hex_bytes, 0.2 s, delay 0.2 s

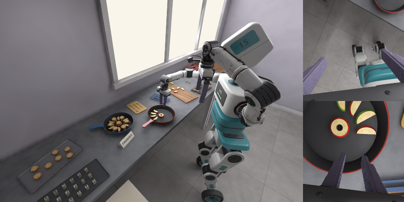R 107 768 1058, -2 100 0, -66 -1 75, 37. L 281 424 684, 0 100 0, 13 0 99, 128. Base. Camera 1718, 0 57 82, 100 0 0

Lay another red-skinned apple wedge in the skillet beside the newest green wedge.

54992F8027FD7FC8B0B5E800800800800800800000800800800
